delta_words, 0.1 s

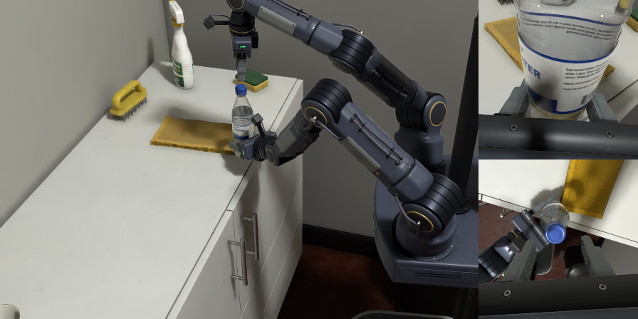R -44 886 1607, -8 100 4, -6 -5 100, 56. L -51 1130 1615, -50 38 78, 84 0 54, 60. Camera 1192, -3 60 80, 100 5 0

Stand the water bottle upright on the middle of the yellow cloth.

R right 17 up 42 away 10 tipaway 3 ccw 7 tipleft 5 L left 9 up 4 away 9 close 4
